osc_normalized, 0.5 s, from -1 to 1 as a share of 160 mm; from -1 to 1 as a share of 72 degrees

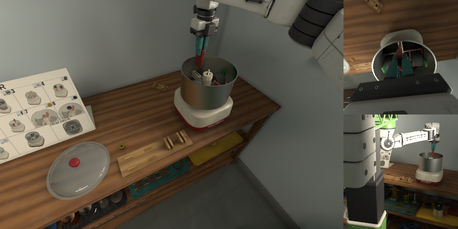R 905 -338 1109, 0 0 -100, -21 -98 0, 13. Base. Camera 503 146 1401, 51 -41 -75, -63 -78 0

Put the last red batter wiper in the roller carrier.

[0.001, 0.002, -0.130, 0.000, 0.000, 0.000, 1.00, 0.000, 0.000, 0.000]
